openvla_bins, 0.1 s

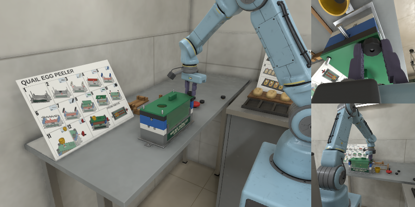R 144 -55 987, 0 92 38, 67 28 -68, 25. Base. Camera 474, 0 -93 -38

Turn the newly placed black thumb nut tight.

129 128 129 128 142 134 0 128 128 128
